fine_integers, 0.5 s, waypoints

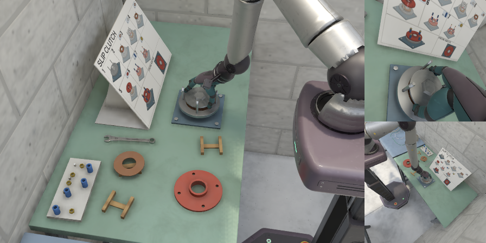R 399 -314 923, -4 4 -100, 83 -56 -6, 92, tips 21 19 125, 24 127 113, 1 126 121, -9 33 67, -20 33 62. Base. Camera 308 679 1875, 11 -68 -73, -99 -16 0
39905,-31441,92285,-27239,-14502,289,9194,2121,1948,12477,2386,12694,11303,142,12590,12097,-870,3281,6729,-1959,3324,6224,0,0,0

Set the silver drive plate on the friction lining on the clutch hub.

39898,-31505,91588,-27256,-14509,274,7718,2034,3706,12098,2392,12701,11321,352,10944,12626,-886,3211,6759,-1912,3331,6205,-14,-7,0
